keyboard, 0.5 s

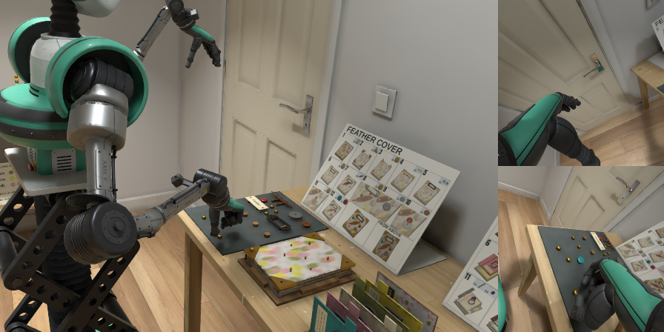R -36 633 1062, 0 100 0, 39 0 92, 9, tips 18 30 106, 18 65 108, 7 43 74, -10 41 66, -21 39 59. L -141 268 1569, 0 100 0, -81 0 -58, 96, tips 15 12 123, 21 -106 124, 4 -106 125, -13 -107 122, -28 -104 102. Base. Camera 651, 2 38 93, 100 -7 0

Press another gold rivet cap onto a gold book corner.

R> f5 k1 x1
